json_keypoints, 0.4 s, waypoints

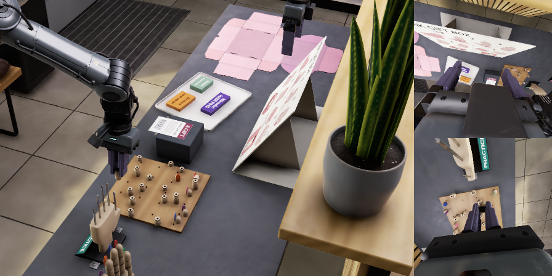R 251 -469 149, 0 -12 -99, -100 0 0, 15. L 575 -54 376, 0 0 -100, 0 -100 0, 94. Base. Camera 821 -1441 1163, -25 73 -63, 94 35 3
{"right": {"points": [251.4, -455.3, 268.3, 268.9, -469.4, 149.1, 233.8, -469.6, 149.1]}, "left": {"points": [575.1, -54.0, 496.5, 575.1, -111.1, 376.5, 575.1, 2.9, 376.4]}, "base": [0.0, 0.0, 0.000]}

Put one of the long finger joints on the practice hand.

{"right": {"points": [273.3, -521.4, 299.5, 283.3, -535.5, 180.4, 263.3, -535.6, 180.4]}, "left": {"points": [575.1, -54.0, 496.6, 575.2, -111.0, 376.6, 575.1, 3.0, 376.6]}}
